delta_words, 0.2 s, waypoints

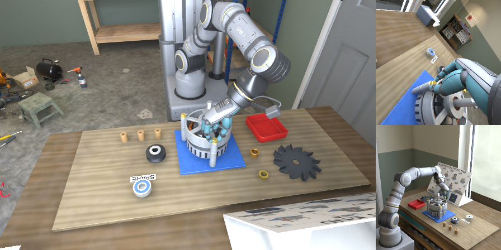R 63 398 393, 0 100 0, -99 0 -14, 3, tips 13 28 105, 13 50 106, 6 36 63. Base. Camera 527, -1 67 74, 100 1 0

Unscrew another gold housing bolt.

R right 0 ccw 21 close 2t501513495i502488495m500500498 B500500500
